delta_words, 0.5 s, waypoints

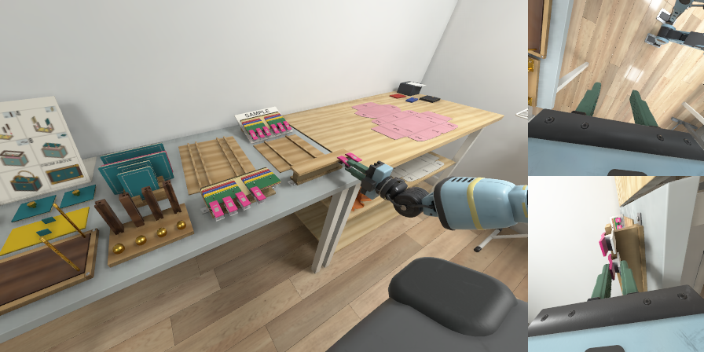R 301 402 566, -53 1 85, 2 100 -1, 17. L -423 255 -71, 0 100 0, 65 0 -76, 52. Base. Camera 467, 0 62 78, 100 0 0

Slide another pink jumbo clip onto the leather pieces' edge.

R left 11 near 24 tipright 1 close 3 L down 1 cw 1 B500500500
